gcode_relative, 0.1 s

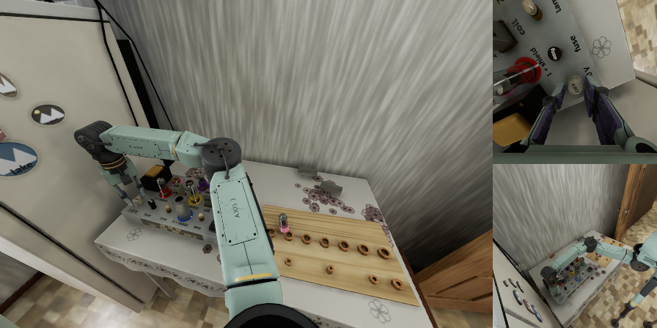R 476 554 102, 0 0 -100, -92 38 0, 34. Base. Head 20 38. Camera 237 30 566, 74 27 -62, 34 -94 0

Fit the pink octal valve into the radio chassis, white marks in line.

G91 G1 X3.0 Y-10.7 Z12.0 A0.0 B0.0 C-3.2 S41.7
